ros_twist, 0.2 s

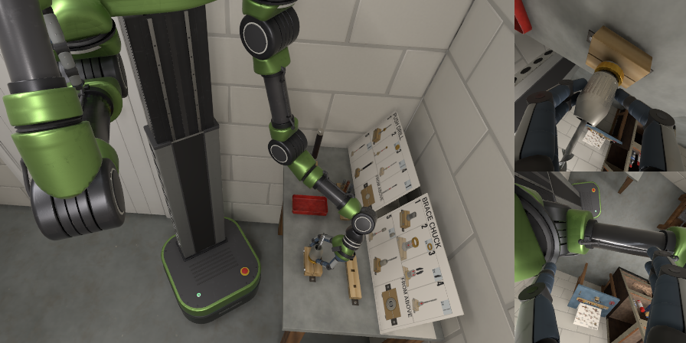R 212 -266 1705, 0 0 -100, 100 0 0, 126, tips 0 -75 146, 12 74 147, -12 74 147. L 447 264 899, -46 -41 -79, 88 -28 -37, 39, tips 0 28 144, 12 -26 146, -12 -31 147. Camera 796 -236 2034, -53 34 -78, 49 87 4

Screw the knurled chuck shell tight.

right_twist: {linear: {x: 0.000, y: 0.000, z: 0.000}, angular: {x: 0.00, y: 0.00, z: 0.00}}
right_gripper: {position: 0.126}
right_thumb: {thumb_x: 0.000, thumb_y: 0.000, thumb_z: 0.000}
right_index: {index_x: 0.000, index_y: 0.000, index_z: 0.000}
right_middle: {middle_x: 0.000, middle_y: 0.000, middle_z: 0.000}
left_twist: {linear: {x: 0.001, y: -0.008, z: -0.004}, angular: {x: 0.00, y: 0.03, z: -2.00}}
left_gripper: {position: 0.025}
left_thumb: {thumb_x: 0.000, thumb_y: 0.000, thumb_z: 0.000}
left_index: {index_x: 0.000, index_y: 0.000, index_z: 0.000}
left_middle: {middle_x: 0.000, middle_y: 0.000, middle_z: 0.000}
